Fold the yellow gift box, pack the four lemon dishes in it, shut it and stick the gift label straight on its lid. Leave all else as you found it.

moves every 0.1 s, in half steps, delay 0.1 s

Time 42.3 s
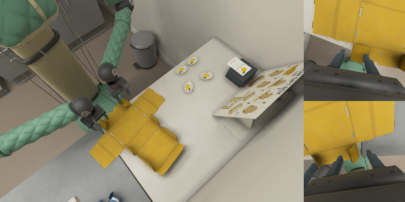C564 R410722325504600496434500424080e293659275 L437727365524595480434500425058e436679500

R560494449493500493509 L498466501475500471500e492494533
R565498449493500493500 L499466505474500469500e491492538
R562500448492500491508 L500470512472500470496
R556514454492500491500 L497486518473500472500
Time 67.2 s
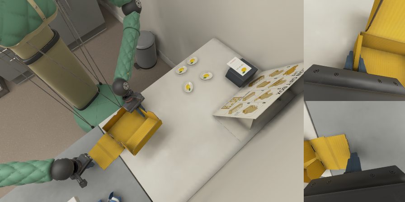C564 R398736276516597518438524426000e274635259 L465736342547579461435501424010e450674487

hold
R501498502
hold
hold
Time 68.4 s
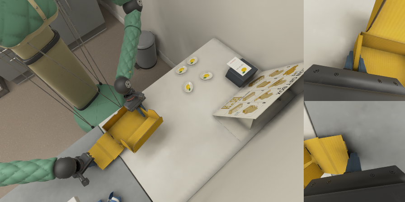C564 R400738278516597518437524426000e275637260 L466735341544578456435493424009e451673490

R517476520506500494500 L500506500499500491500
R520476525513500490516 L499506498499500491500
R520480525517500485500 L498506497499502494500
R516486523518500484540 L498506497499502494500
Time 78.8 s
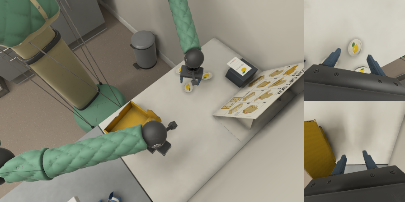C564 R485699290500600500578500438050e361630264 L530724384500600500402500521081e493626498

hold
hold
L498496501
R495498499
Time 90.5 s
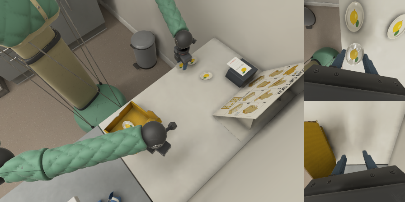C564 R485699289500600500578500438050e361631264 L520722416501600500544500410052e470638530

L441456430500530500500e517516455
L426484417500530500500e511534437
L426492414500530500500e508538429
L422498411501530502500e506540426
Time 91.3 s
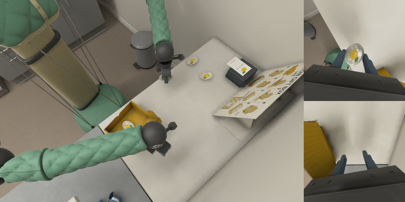C564 R485699289500600500578500438050e361631264 L494714386500600500504500400052e473648510

L422498411500530500500
L425498412500530500500
L424496413500530500500
L425496415500530500500
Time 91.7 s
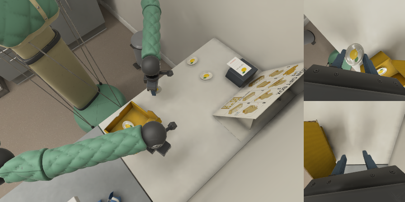C564 R485699289500600500578500438050e361631264 L477714365500600500480500402052e472656489

L425498415500530500500e499518402
L425496415500530500500
L424496413500530500500
L427498416500528500500
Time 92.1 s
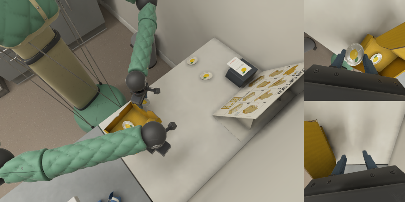C564 R485699289500600500578500438050e361631264 L463714349500600501462501408052e472659475

L425502415498530501500
L430518421498528501500e484508404
L439540434500524500500
L462572460500514500500
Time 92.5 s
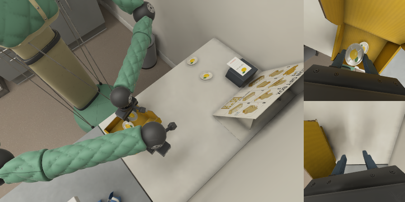C564 R485699289500600500578500438050e361631264 L447717329500600501442501419052e467662452

L484592486
L498582501
L499560505
L500528504
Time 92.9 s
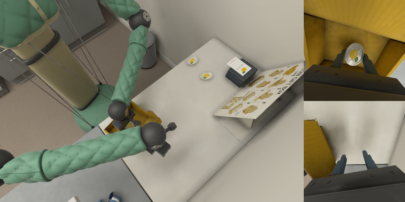C564 R485699289500600500578500438050e361631264 L443734325500600501438500421052e462667450

L500510504500500500518
hold
hold
hold
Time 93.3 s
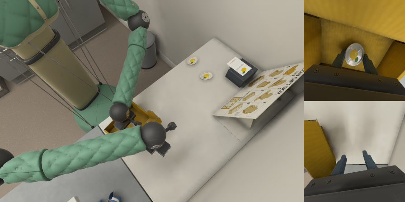C564 R485699289500600500578500438050e361631264 L443737326500600501438500421062e461667450

hold
hold
hold
hold
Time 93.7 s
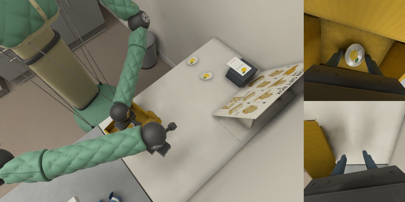C564 R485699289500600500578500438050e361631264 L443737326500600501438500421070e461667450

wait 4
L499496503
hold
hold
hold
L500452504e519484493
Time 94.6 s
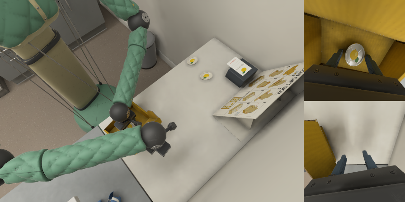C564 R485699289500600500578500438050e361631264 L443737326500600501438500421070e461667450

L501408506
L518394517
L531408535500500500503
L552438555
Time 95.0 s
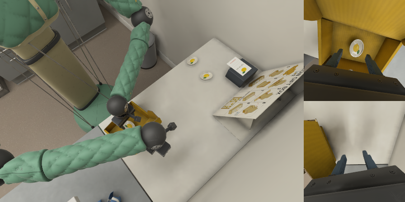C564 R485699289500600500578500438050e361631264 L447718329500600501438500421070e468662454

L570468572500500500504e540468565
L579488580
L582494581
L579496576
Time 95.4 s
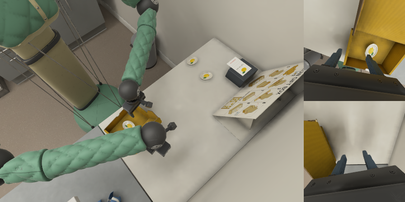C564 R485699289500600500578500438050e361631264 L462714345500600500438500421074e475656470

L584496573500498500503
L588498568500490500500e521468557
L590500562500478500500e516474549
L593498556500470500500e512480542
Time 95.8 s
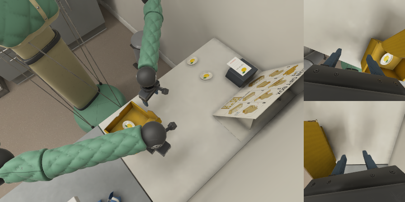C564 R485699289500600500578500438050e361631264 L479714357500600500442500418077e478651482

L593498556502468499503e507484535
L593496556499468498500e508482533
L595498557499468498500
L595498557500468500500
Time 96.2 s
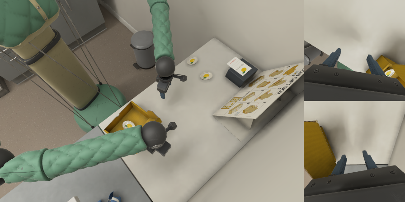C564 R485699289500600500578500438050e361631264 L499714369500600500463500407080e480646493

L594496555500468500500
L594496555499468498500
L592498554501468497500
L592498554502468499500
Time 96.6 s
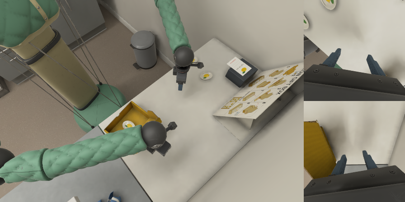C564 R485699289500600500578500438050e361631264 L522715382500600500488500401080e481642502

L594498555500468500500e510486501
L594504555499468498500e510488496
L591512552499468498500e507494489
L591526552501470497500e506502480
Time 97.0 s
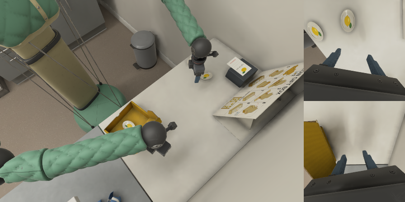C564 R485699289500600500578500438050e361631264 L542716394500600499512500401080e482639505

L587534550501474497500e507506473
L565532538500484500500
L544522527
L520510514
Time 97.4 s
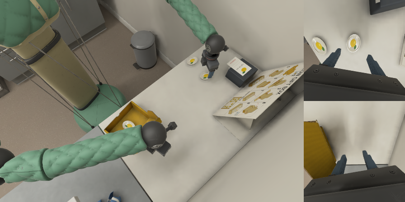C564 R485699289500600500578500438050e360631264 L556723402499600499524500403080e483639503

hold
hold
hold
hold
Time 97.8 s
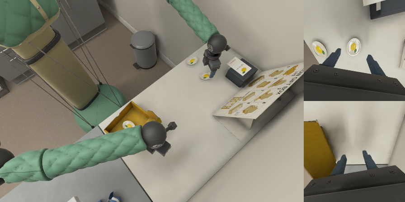C564 R485699289500600500578500438050e360631264 L558724403500600499524500403080e483639503

hold
L498496497
hold
L496496498
hold
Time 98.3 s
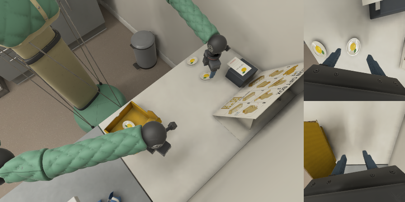C564 R485699289500600500578500438050e360631264 L558724402500600500524500403080e483639502

hold
hold
L497524502
L497552507502500499500
L494562506
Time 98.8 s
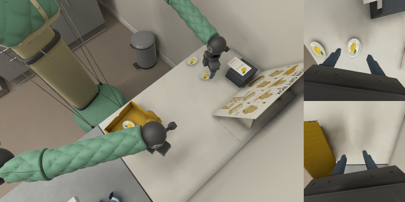C564 R485699289500600500578500438050e360631264 L558728403500600500524500403080e483640502

L498550504
L497536499
L497522499
L496510500
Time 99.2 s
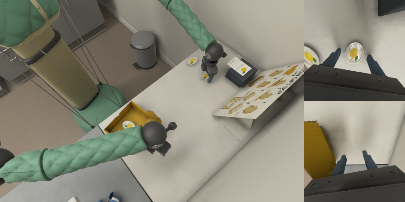C564 R485699289500600500578500438050e360631264 L558738403500600500524500403080e481644498

hold
hold
L500494500499500498460
L500494500499500498460
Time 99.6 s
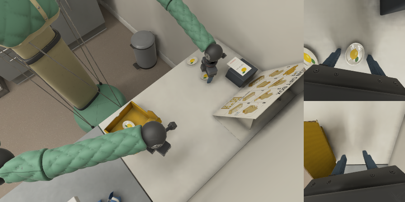C564 R485699289500600500578500438050e360631264 L558739403500600500524500403080e480645498

L497496499500500500460
L497496499500500500480
hold
hold
hold
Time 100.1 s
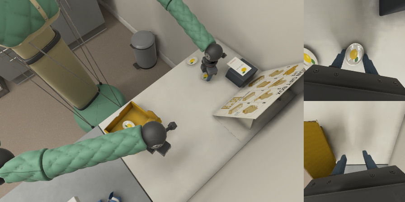C564 R485699289500600500578500438050e360631264 L558739403501600500524500403052e480645498

hold
L488452496e511486495
L477410489500502500500e516474511
L460396477500508500500e516474514
L437412466501516502500
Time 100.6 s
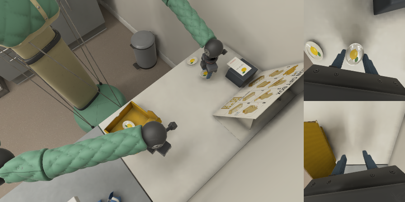C564 R485699289500600500578500438050e360631264 L553726401501600500521499402052e482640503

L425426457500522500500
L416442451500522500500
L409466448501522502500
L403482445501522502500
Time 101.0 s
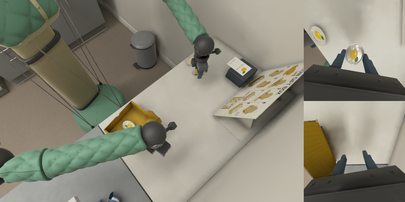C564 R485699289500600500578500438050e360631264 L537714391501600500506500400052e482639505

L400492444500522500500e498518466
L399496442500522500500e499518463
L403498445500522500500
L401498446501522502500
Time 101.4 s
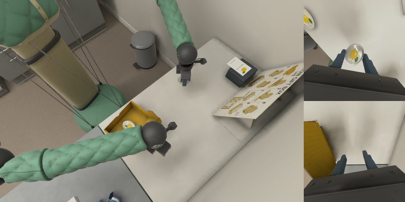C564 R485699289500600500578500438050e361631264 L516714379501600500490500401052e481643501

L399496442500522500500
L402496443500522500500
L400496444500522500500
L401498446501522502500e494522445
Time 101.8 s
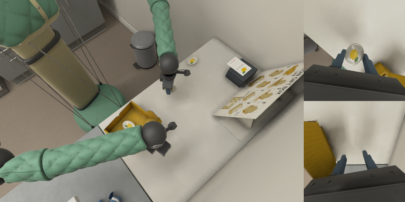C564 R485699289500600500578500438050e361631264 L498714369501600500476500403052e479647495

L400498444499522503500e494522440
L403496445500522500500e490524438
L402496440500522500500e489526432
L408496437500522500500e487524426
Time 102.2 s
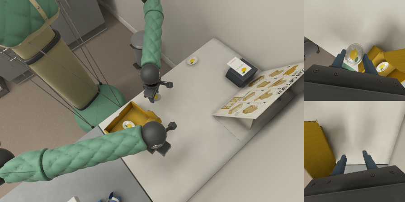C564 R485699289500600500578500438050e361631264 L476714356500600500459500409052e477653482

L409498431500522500500e487524417
L413496427500522500500e485520411
L419498425500522500500e484518409
L417500422498522501500e479516405
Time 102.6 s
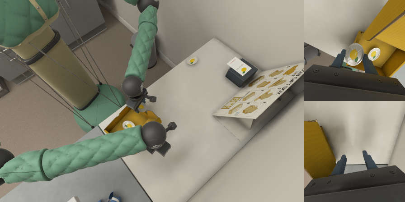C564 R485699289500600500578500438050e361631264 L458714340500600500444500417052e474657466

L422512426498520501500e474518408
L430528435500516500500e471518417
L453562458500508500500e468522444
L477584481
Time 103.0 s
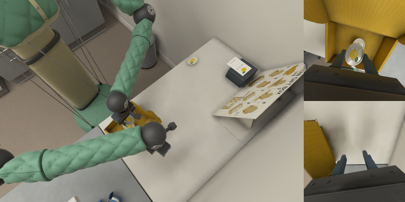C564 R485699289500600500578500438050e361631264 L444719327500600501436500424052e469660453

L493580500
L499556503
L502528503
L499508503500500500518
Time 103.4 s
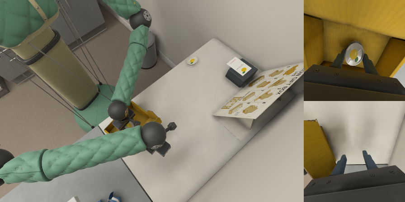C564 R485699289500600500578500438050e361631264 L443734326500600500436500424052e463665450

hold
hold
hold
hold
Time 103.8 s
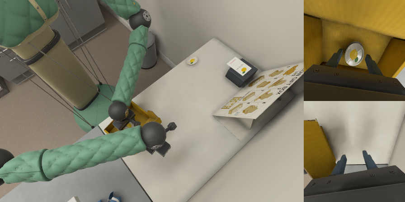C564 R485699289500600500578500438050e361631264 L443734326500600500435500424070e463665450

hold
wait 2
L501498506
hold
hold
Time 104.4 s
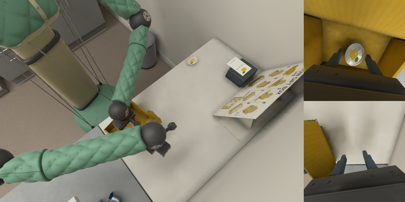C564 R485699289500600500578500438050e361631264 L443734326500600500436500424070e463665450

L499496503
hold
L499494503
L499460503
L500416504e525478494
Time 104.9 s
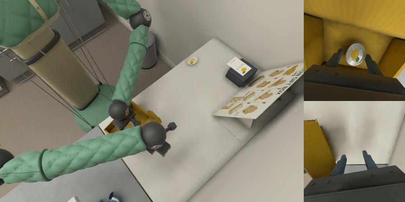C564 R485699289500600500578500438050e361631264 L443732327500600501436500423070e464665451

L517400520500492500500e532474511
L535416542500480500503e528480534
L557448566500472500500e523486561
L570476579500470500500e519488577
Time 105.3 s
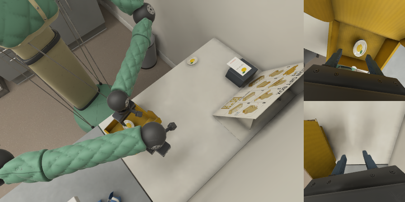C564 R485699289500600500578500438050e361631264 L450715334500600500445500417073e470660459

L577496589500468500500e516488584
L576500587500468500500
L575498585500470500500
L575498585500470500504
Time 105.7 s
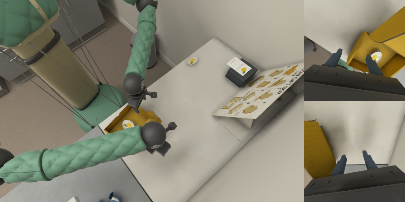C564 R485699289500600500578500438050e361631264 L466714352500600500465500406073e473658478

L577498587500468500500
L574498583500468500506e508476570
L573498584502470499500
L575498585502470499500
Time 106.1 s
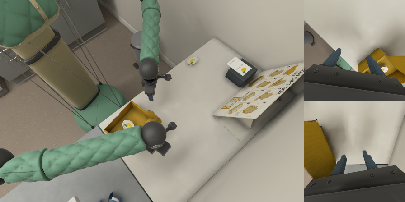C564 R485699289500600500578500438050e361631264 L483714370500600500487500401079e474652496

L574498583500470500500
L574498583499468498500
L574498586499468498500e502470557
L573498582500470500500
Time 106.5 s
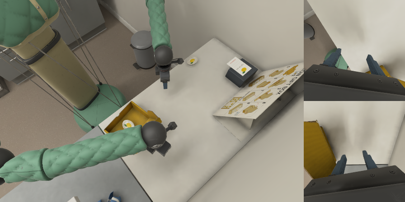C564 R485699289500600500578500438050e361631264 L497715385500600499507499400079e473649508

L573496582500470500500
L574498583502470499500
L575496585502470499500
L573498585500468500500
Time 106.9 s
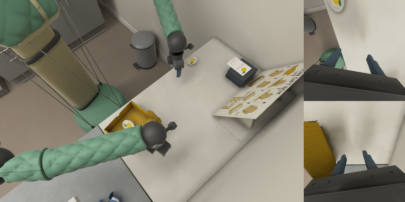C564 R485699289500600500578500438050e361631264 L513715403500600500529500404079e473642520

L573500584500468500500e501474532
L575508585500470500500e502476527
L571520578499472498500
L567534576501474497500
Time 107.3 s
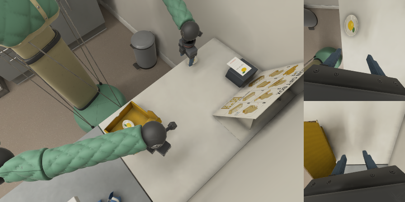C564 R485699289500600500578500438050e361631264 L529716420499600499549500413079e472635530

L556536564502482499500
L541530548
L520514525
hold
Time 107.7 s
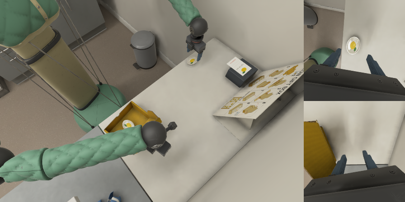C564 R485699289500600500578500438050e361631264 L540724432500600500558500419079e471634533

hold
hold
hold
hold
hold
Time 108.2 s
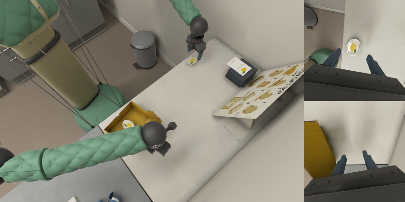C564 R485699289500600500578500438050e360631264 L540724433500600500558500419079e470634534

L497496495
hold
L496496498
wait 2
L495526503
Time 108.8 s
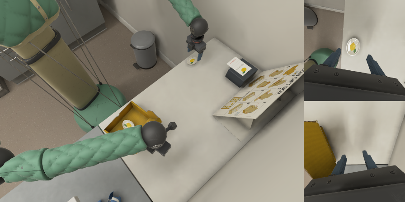C564 R485699289500600500578500438050e361631264 L540724432500600500558500419079e470634533

L491554505
L489564505
L494550501
L496538500
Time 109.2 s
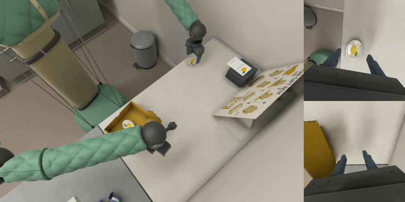C564 R485699289500600500578500438050e361631264 L539733433500600500558500419079e469638531

L498522501
L498508501
L497500499
hold
